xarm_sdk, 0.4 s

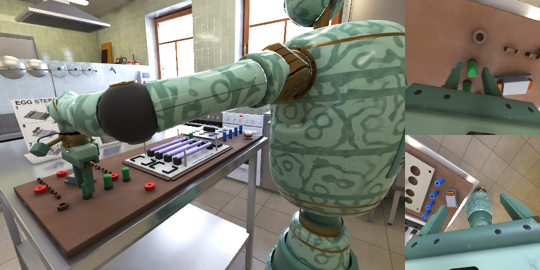R 425 -338 212, 0 0 -100, -57 -82 0, 110. L 421 572 56, 0 -1 -100, 99 17 0, 41. Base. Camera -160 669 323, 71 -65 -26, -68 -73 -3
right.set_servo_cartesian([425.3, -337.9, 212.2, 179.9, 0.0, -35.1])
right.set_gripper_position(850)
left.set_servo_cartesian([421.1, 572.5, 56.1, -179.8, 0.3, 99.9])
left.set_gripper_position(313)
base.move(0.0, 0.0, 0.0)

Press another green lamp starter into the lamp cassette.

left.set_servo_cartesian([421.0, 572.2, 55.4, -180.0, 0.2, 99.8])
base.move(0.1, 0.1, 0.0)
